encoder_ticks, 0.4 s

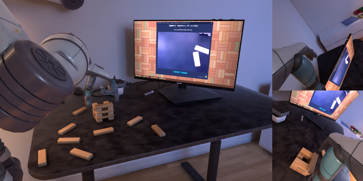R joints 30 46 -64 129 4 -85 77, 446 -121 98, 0 -1 -100, 99 -11 0, 66, tips 21 -1 153, 21 117 155, 9 55 88. L joints 81 13 -38 83 32 -106 36, 814 33 599, 0 0 -100, -100 0 0, 119, tips 21 14 152, 30 -130 154, 6 -130 154. Torso joints 566. Camera 141 -918 424, 47 82 -32, 86 -50 -1
2391,2577,1317,3518,2092,1077,2921,66,21,-1,153,21,117,155,9,55,88,2970,2194,1616,2997,2413,844,2462,119,21,14,152,30,-130,154,6,-130,154,566

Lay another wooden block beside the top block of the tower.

2334,2683,1312,3519,2067,1188,2963,66,21,-1,153,21,117,155,9,54,93,2967,2194,1616,2996,2414,846,2462,119,21,13,152,30,-130,154,6,-130,154,567
